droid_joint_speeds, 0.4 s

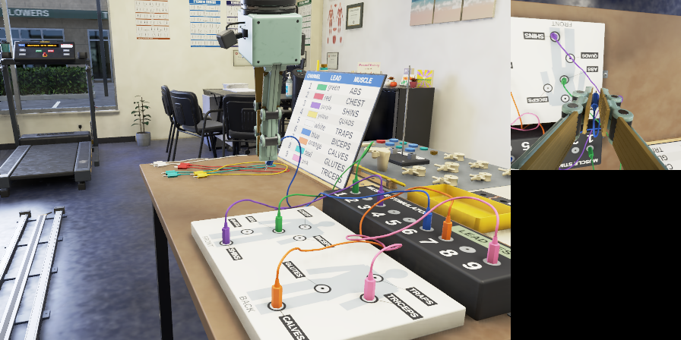R joints 33 45 96 17 44 -39, 742 -387 957, 7 19 -98, 11 97 20, 12. Torso joints 164. Base. Camera 454 -1122 1117, 33 91 -25, 94 -34 0

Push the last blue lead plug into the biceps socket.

[0.20, -0.01, 0.19, 0.65, -0.52, -1.21, 1.00, 0.000, 0.000, 0.000, 0.000]
